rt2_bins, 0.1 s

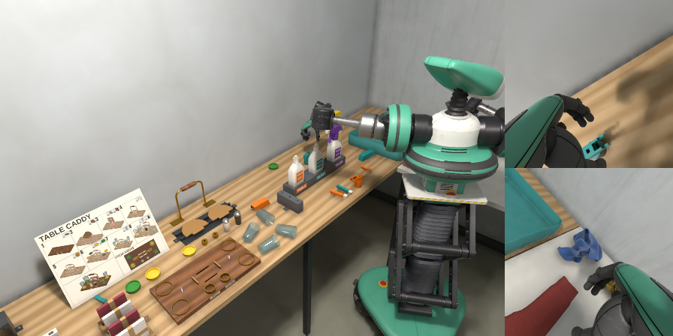R 516 -201 203, 0 0 -100, 94 -33 0, 55, tips 14 11 124, 23 82 126, 6 82 125, -10 40 66, -21 39 60. L 477 574 140, -8 -18 -98, -44 -88 20, 55, tips 15 -12 124, 24 -82 125, 7 -82 125, -10 -40 66, -21 -39 60. Base. Camera -1371 421 1100, 82 23 -52, 23 -97 -7

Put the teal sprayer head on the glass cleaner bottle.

0 128 128 128 128 128 128 107 128 128 128 128 128 128 128 128 128 128 128 128 128 128 128 122 132 123 128 128 128 109 128 128 128 128 128 128 128 128 128 128 128 128 128 128 128 128 128 128
